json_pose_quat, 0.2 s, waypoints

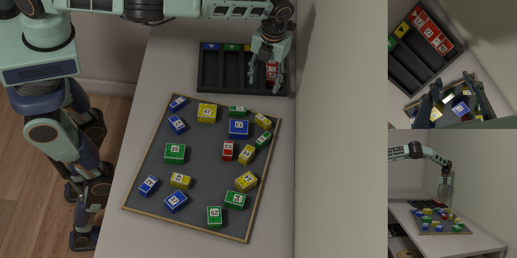R 616 -231 95, 0 0 -100, 72 -70 0, 62. Base. Camera 113 -1249 1288, 17 59 -79, 97 -25 2
{"arm": {"position": [0.616, -0.231, 0.095], "rotation": [0.000, 0.922, 0.388, 0.000], "gripper": 0.062}, "base": [0.000, 0.000, 0.000]}

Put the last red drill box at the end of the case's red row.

{"arm": {"position": [0.580, -0.268, 0.095], "rotation": [0.000, 0.964, 0.265, 0.000]}}
